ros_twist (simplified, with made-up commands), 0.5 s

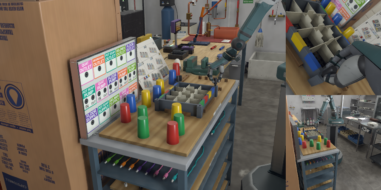R 342 -357 118, 0 0 -100, 59 -81 0, 12, tips 16 34 125, 25 61 126, 7 60 125. Base. Camera 1746 520 689, -63 -68 -37, -72 70 -5

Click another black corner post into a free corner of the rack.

twist: {linear: {x: 0.000, y: 0.001, z: -0.018}, angular: {x: 0.00, y: 0.00, z: 0.00}}
gripper: {position: 0.000}
thumb: {thumb_x: 0.000, thumb_y: 0.000, thumb_z: 0.000}
index: {index_x: 0.000, index_y: 0.000, index_z: 0.000}
middle: {middle_x: 0.000, middle_y: 0.000, middle_z: 0.000}
cmd_vel: {linear: {x: 0.000, y: 0.000}, angular: {z: 0.000}}
